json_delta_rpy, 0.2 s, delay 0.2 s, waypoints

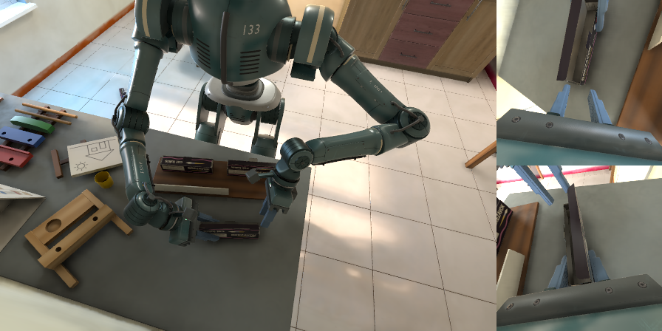R 496 70 20, -20 72 -67, 96 27 0, 34. L 438 199 59, 41 -17 -89, -90 -22 -38, 35. Base. Camera 716 186 680, -57 -10 -82, -24 97 6

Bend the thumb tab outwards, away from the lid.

{"right": {"position": {"x": 0.0, "y": -0.1, "z": -0.5}, "rotation": {"roll": -0.2, "pitch": 0.1, "yaw": -0.1}, "grip": 0.29}, "left": {"position": {"x": 29.2, "y": 5.8, "z": 21.1}, "rotation": {"roll": -15.9, "pitch": 4.1, "yaw": -3.5}, "grip": 0.38}, "base": {"forward": -0.4, "left": 0.2, "turn_left": 0.0}}
